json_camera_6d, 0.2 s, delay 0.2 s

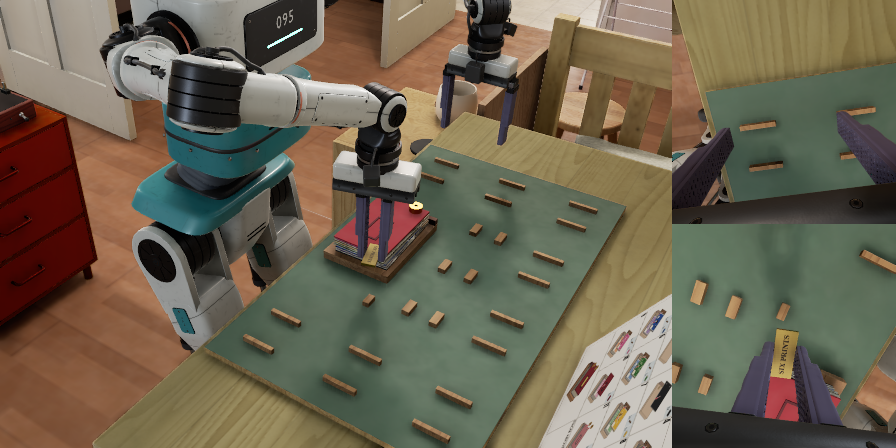R 61 43 1224, -2 82 58, -95 -19 24, 23. L 285 -197 1545, -1 81 59, 84 33 -44, 117. Base. Camera 844, 1 -81 -58
{"right": {"position": [0.061, 0.043, 1.224], "rotation": [-0.304, 0.548, -0.779, -0.953, -0.188, 0.239], "gripper": 0.023}, "left": {"position": [0.285, -0.197, 1.545], "rotation": [0.549, -0.485, 0.681, 0.836, 0.333, -0.437], "gripper": 0.117}, "base": [0.000, 0.000, 0.000]}

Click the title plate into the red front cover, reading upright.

{"right": {"position": [0.071, -0.006, 1.293], "rotation": [-0.495, 0.502, -0.709, -0.869, -0.299, 0.395], "gripper": 0.013}, "left": {"position": [0.285, -0.197, 1.545], "rotation": [0.549, -0.484, 0.681, 0.835, 0.333, -0.438], "gripper": 0.117}, "base": [0.000, 0.000, -0.001]}
